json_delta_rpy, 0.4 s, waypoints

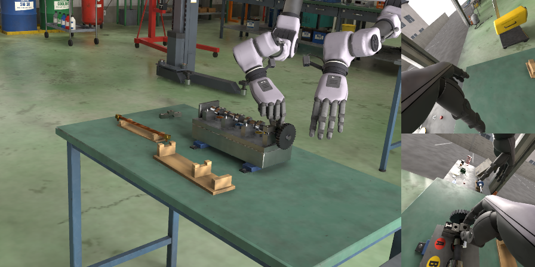R 534 -188 149, -16 14 -98, 70 72 -1, 5, tips 15 32 124, 22 59 126, 5 45 63, -12 43 56, -28 40 51. L 706 -47 209, 0 0 -100, -100 0 0, 96, tips 15 12 123, 26 -105 124, 5 -106 125, -16 -106 122, -40 -102 103. Base. Camera 1997 36 609, -90 -28 -33, -32 95 6

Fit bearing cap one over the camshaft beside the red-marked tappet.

{"right": {"position": {"x": -1.1, "y": -0.3, "z": 2.9}, "rotation": {"roll": -0.1, "pitch": 0.1, "yaw": 0.0}, "grip": 0.00, "thumb": {"thumb_x": 2.7, "thumb_y": 14.1, "thumb_z": -4.1}, "index": {"index_x": -1.0, "index_y": -13.5, "index_z": -4.9}, "middle": {"middle_x": 0.0, "middle_y": 0.1, "middle_z": 0.0}, "ring": {"ring_x": 0.1, "ring_y": 0.1, "ring_z": 0.0}, "little": {"little_x": 0.2, "little_y": 0.1, "little_z": -0.1}}, "left": {"position": {"x": 0.0, "y": -0.1, "z": 0.0}}}
